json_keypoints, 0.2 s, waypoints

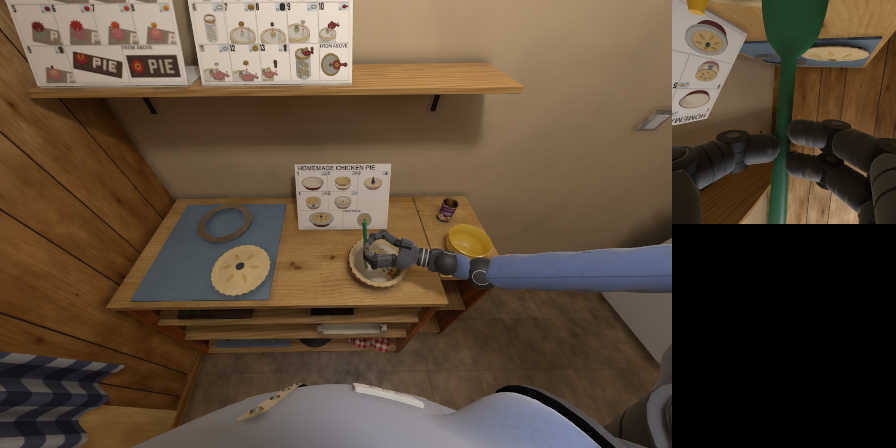R 602 -106 191, 35 93 -13, -93 35 -1, 5, tips 0 -15 159, 15 12 160, -15 12 160. Base. Head 0 49. Camera 134 -9 837, 66 0 -75, 0 -100 -1
{"arm": {"points": [559.5, -217.7, 205.9, 613.6, -110.9, 190.8, 590.0, -101.9, 190.7], "thumb": [0.0, -15.3, 158.8], "index": [15.2, 12.3, 159.8], "middle": [-15.2, 12.5, 160.0]}, "base": [0.0, 0.0, 0.000], "head": [0.000, 0.848]}

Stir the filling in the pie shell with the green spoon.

{"arm": {"points": [554.7, -221.7, 202.6, 606.4, -114.0, 187.5, 587.7, -106.9, 187.4], "thumb": [0.0, -0.7, 150.1], "index": [15.2, -0.6, 152.4], "middle": [-15.2, -0.1, 153.4]}, "base": [-0.1, 0.0, 0.000], "head": [0.001, 0.847]}
